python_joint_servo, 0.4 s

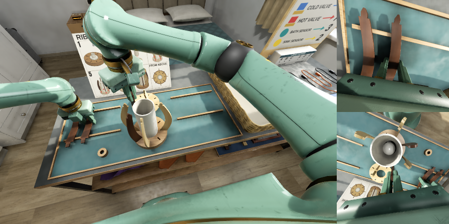R joints 92 3 -74 85 129 -133 -85, 471 38 203, 0 0 -100, -55 83 0, 5. L joints 103 40 -124 87 113 -68 63, 533 269 20, 0 0 -100, -1 -100 0, 26. Torso joints 279. Base. Camera 161 -16 523, 56 -13 -82, -23 -97 0
right.servo_j([1.599, 0.056, -1.284, 1.491, 2.254, -2.320, -1.483])
right.gripper.move(0.005)
left.servo_j([1.804, 0.697, -2.164, 1.524, 1.980, -1.193, 1.106])
left.gripper.move(0.026)
torso.move(0.279)
base.move(0.000, 0.000, 0.000)

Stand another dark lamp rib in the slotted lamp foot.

right.servo_j([1.580, 0.057, -1.284, 1.497, 2.229, -2.312, -1.488])
right.gripper.move(0.000)
left.servo_j([1.851, 0.722, -2.162, 1.578, 1.981, -1.214, 1.138])
left.gripper.move(0.016)
